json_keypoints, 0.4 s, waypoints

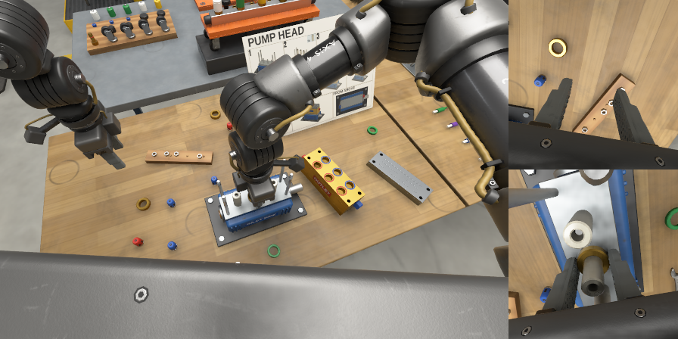R 352 14 85, 1 0 -100, -92 -39 -1, 35. L 410 341 150, 0 0 -100, 92 39 0, 49. Base. Head 3 60. Camera 116 4 621, 50 2 -87, 5 -100 0
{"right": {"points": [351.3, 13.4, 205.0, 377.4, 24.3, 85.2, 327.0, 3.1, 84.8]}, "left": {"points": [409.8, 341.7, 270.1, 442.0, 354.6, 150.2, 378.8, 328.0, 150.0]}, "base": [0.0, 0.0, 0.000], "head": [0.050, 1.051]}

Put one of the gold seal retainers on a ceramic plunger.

{"right": {"points": [352.1, 12.6, 213.5, 384.1, 26.4, 93.5, 319.8, -0.7, 93.5]}, "left": {"points": [389.3, 331.9, 243.6, 420.1, 347.6, 123.7, 356.9, 321.0, 123.6]}, "base": [-0.1, 0.0, 0.001]}
